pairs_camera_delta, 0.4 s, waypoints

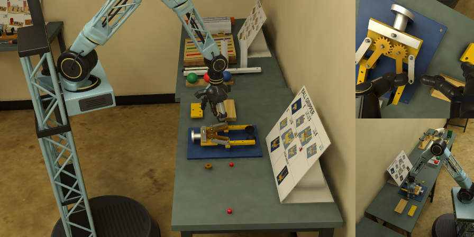R 181 -5 1954, 8 85 52, -29 -48 83, 24, tips 0 -25 157, 30 108 169, 0 22 159, -30 114 166. Camera 1113, -7 -85 -52

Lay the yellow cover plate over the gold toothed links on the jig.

position x=-10 y=-14 z=+16 rotation rx=-0.4 ry=-0.4 rz=-0.3 grip=+35 thumb thumb_x=+0 thumb_y=-19 thumb_z=+13 index index_x=+0 index_y=+16 index_z=-12 middle middle_x=+0 middle_y=+19 middle_z=+11 ring ring_x=+0 ring_y=+7 ring_z=-6
